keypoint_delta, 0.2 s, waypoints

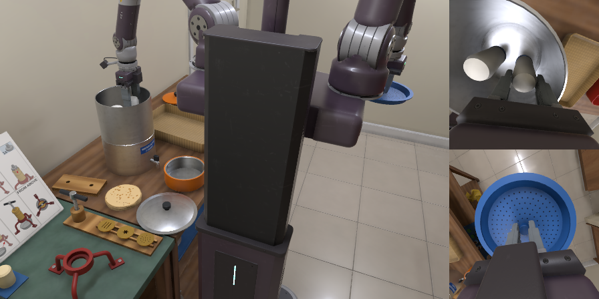R 563 457 1131, 14 97 20, 83 0 -56, 21. L -327 565 1191, 0 100 0, 34 0 94, 49. Base. Camera 1579, 2 54 84, 100 -3 0

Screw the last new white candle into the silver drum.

R500500500504499497496500503 L499500499496500514505501490
